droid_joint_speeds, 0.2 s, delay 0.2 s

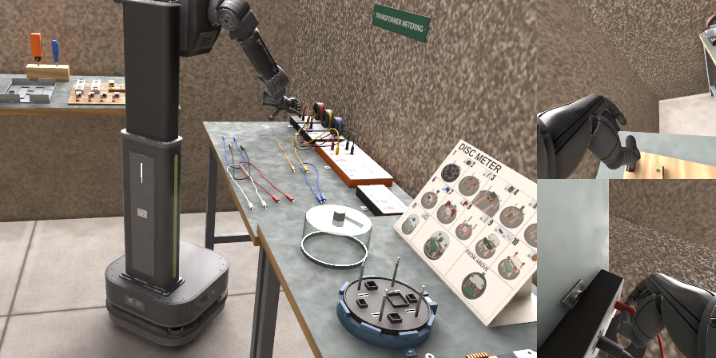R joints 30 24 -58 59 -43 -50 34, 618 -288 52, 41 -80 -43, 89 45 2, 1, tips 14 30 90, 15 48 92, 5 39 52, -8 37 46, -19 36 42. L joints 18 115 -32 135 74 -33 40, 395 347 350, 0 0 -100, -99 17 0, 11, tips 15 -23 91, 14 -56 92, 5 -37 63, -9 -34 56, -18 -33 50. Torso joints 866. Base. Camera -1531 -1152 731, 83 39 -40, 46 -89 8

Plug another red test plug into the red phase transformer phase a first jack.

[0.04, 0.03, -0.09, 0.01, 0.05, -0.03, 0.04, 1.00, -0.003, -0.008, 0.001, -0.005, 0.010, 0.001, 0.000, -0.004, 0.005, 0.000, -0.006, 0.007, 0.004, -0.005, 0.005, 0.00, 0.01, 0.00, 0.00, 0.01, 0.00, 0.00, 0.86, 0.000, 0.000, 0.000, 0.000, 0.000, 0.000, 0.000, 0.000, 0.000, 0.000, 0.000, 0.000, 0.000, 0.000, 0.000, -0.001, 0.000, 0.000, 0.00]
